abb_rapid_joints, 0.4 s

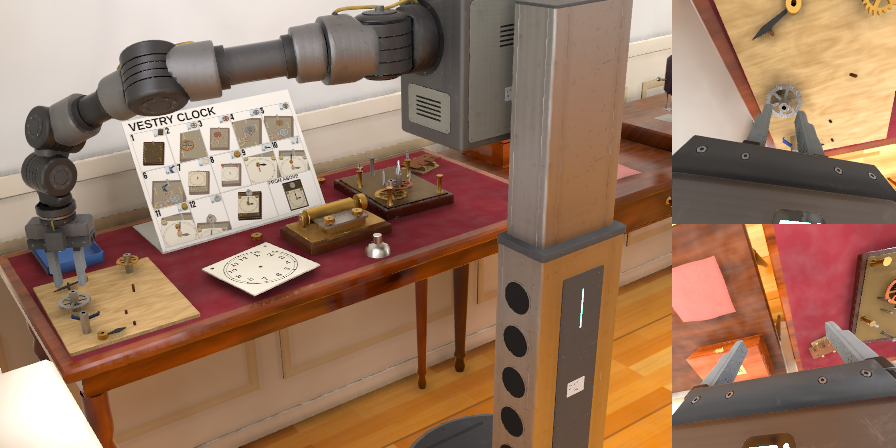R joints 111 53 -111 130 -79 7 165, 412 -336 228, 0 0 -100, 0 100 0, 110. L joints 89 74 -126 51 -59 22 -138, 358 775 75, 0 0 -100, -51 -86 0, 33. Torso joints 767. Base. Camera -1063 1053 738, 79 -48 -39, -54 -84 -5
T_ROB_R: MoveAbsJ [110.8,52.9,-110.5,129.5,-79.3,7.3,165.1], vmax, fine, tool0;
T_ROB_R: g_MoveTo 110.0;
T_ROB_L: MoveAbsJ [89.0,74.1,-126.2,50.6,-59.3,22.3,-137.6], vmax, fine, tool0;
T_ROB_L: g_MoveTo 32.7;
Set_torso [767.4];
Set_base [0.0,0.0,0.0];

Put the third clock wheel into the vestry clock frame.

T_ROB_R: MoveAbsJ [110.8,52.9,-110.5,129.6,-79.3,7.2,165.1], vmax, fine, tool0;
T_ROB_L: MoveAbsJ [82.2,72.0,-125.5,48.3,-53.6,24.8,-134.9], vmax, fine, tool0;
Set_base [-0.1,0.0,0.0];
